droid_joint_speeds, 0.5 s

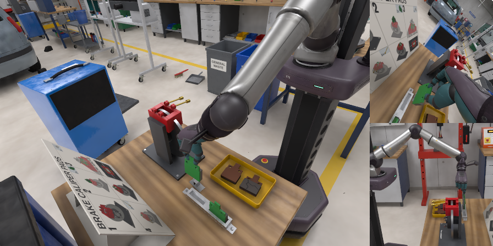R joints -18 60 -14 62 -28 64 107, 682 10 999, 0 0 -100, 14 -99 0, 6, tips 15 30 124, 17 60 126, 6 44 66, -9 40 58, -21 41 53. Torso joints 792. Base. Camera 905 360 1450, -42 -68 -61, -81 58 -10

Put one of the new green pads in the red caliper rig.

[0.16, -0.46, -0.07, 0.19, -0.01, 0.09, -0.38, 1.00, 0.002, 0.000, -0.001, 0.000, 0.000, 0.000, 0.000, 0.002, -0.006, -0.001, 0.005, -0.004, -0.001, 0.001, -0.004, 0.000, 0.000, 0.000, 0.000]
